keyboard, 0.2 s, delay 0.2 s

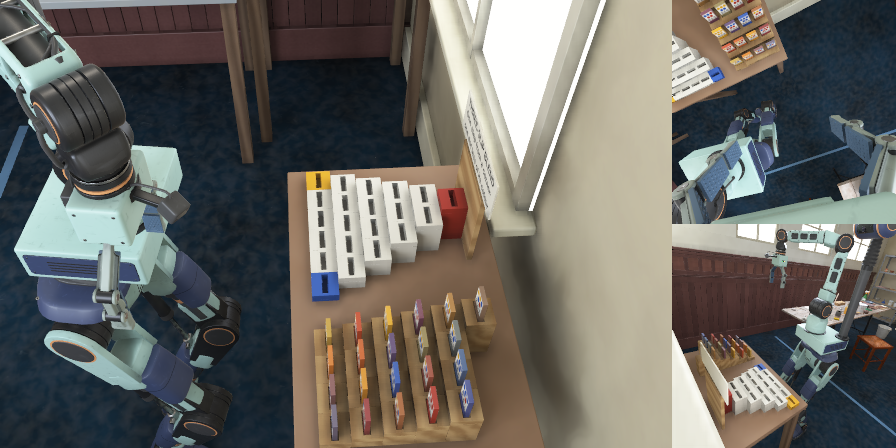R -246 722 504, 0 100 0, -9 0 -100, 138. Base. Camera 1153, 0 78 63, 100 0 0

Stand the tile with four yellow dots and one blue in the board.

B -3 -29 2.6
